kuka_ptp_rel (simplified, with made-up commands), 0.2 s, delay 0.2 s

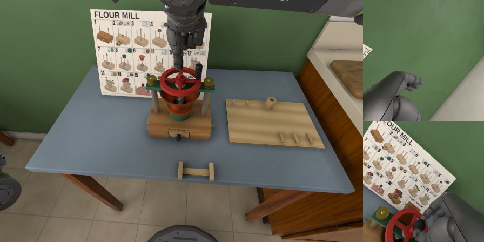R joints 124 13 -94 94 -100 85 -98, 505 36 1051, 0 -1 -100, 100 0 0, 6, tips 18 32 124, 15 61 125, 7 45 62, -10 43 56, -22 42 51. L joints -36 50 26 133 -103 -58 -41, 309 442 1122, 0 0 100, -97 -26 0, 96, tips 15 11 123, 21 -104 125, 4 -105 125, -12 -105 122, -28 -103 103. Torso joints 213. Base. Head 4 45. Camera 132 8 1292, 62 4 -79, 6 -100 -1

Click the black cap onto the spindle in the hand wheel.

R: PTP_REL {A1 -0.08, A2 -0.11, A3 -0.07, A4 -0.13, A5 -0.07, A6 -0.07, A7 -0.02}
R: GRIP(0.0)
R: SET_thumb({thumb_x -1.2, thumb_y 0.3, thumb_z -0.1})
L: PTP_REL {A1 0.00, A2 0.01, A3 0.01, A4 -0.06, A5 -0.01, A6 -0.02, A7 0.07}
